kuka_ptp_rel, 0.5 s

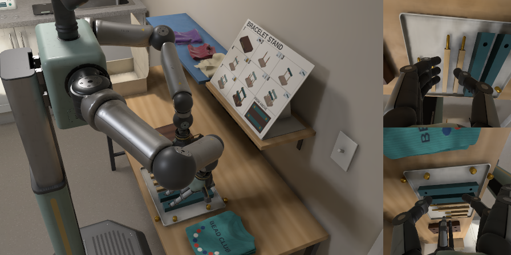R joints 92 75 -122 121 -53 -2 -49, 374 -309 116, 0 27 -96, -100 1 1, 60, tips 0 -40 145, 23 102 130, 0 38 146, -23 103 129. L joints 90 -13 -122 86 -58 1 -80, 400 -116 80, 0 0 -100, -1 -100 0, 25, tips 0 22 145, 23 -21 147, 0 -21 147, -23 -21 147. Torso joints 843. Base. Camera -17 -1105 1113, 33 72 -61, 92 -39 3

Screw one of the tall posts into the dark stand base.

R: PTP_REL {A1 -0.27, A2 -0.13, A3 -0.12, A4 -0.21, A5 0.35, A6 -0.11, A7 -0.16}
R: GRIP(60.5)
L: PTP_REL {A1 -5.79, A2 1.03, A3 1.43, A4 -3.25, A5 -2.13, A6 -4.17, A7 -3.92}
L: GRIP(25.8)
SET_torso({t1 2.1})
